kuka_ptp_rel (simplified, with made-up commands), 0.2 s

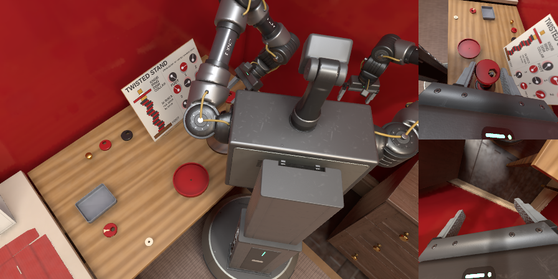R joints 99 44 -113 104 -72 2 149, 505 -329 187, 0 0 -100, 0 100 0, 110. L joints 123 -5 -129 120 -72 51 135, 326 201 328, -42 61 -67, 82 57 1, 54. Torso joints 746. Base. Camera -400 162 1210, 50 9 -86, 16 -99 -1

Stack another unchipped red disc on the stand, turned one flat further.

L: PTP_REL {A1 -0.76, A2 -0.21, A3 -0.14, A4 -0.25, A5 0.12, A6 -0.54, A7 0.37}
L: GRIP(44.4)
